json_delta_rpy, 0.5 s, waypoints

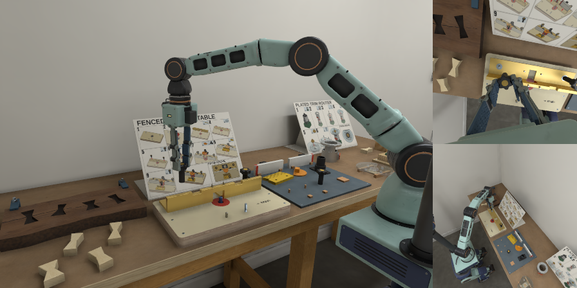R 495 411 167, -1 0 -100, 42 -91 0, 33. Base. Camera -291 760 474, 82 -50 -28, -51 -86 2

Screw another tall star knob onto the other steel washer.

{"arm": {"position": {"x": 3.7, "y": 23.9, "z": -44.2}, "rotation": {"roll": 0.4, "pitch": -0.5, "yaw": 12.0}, "grip": 0.00}, "base": {"forward": 0.0, "left": 0.1, "turn_left": 0.0}}
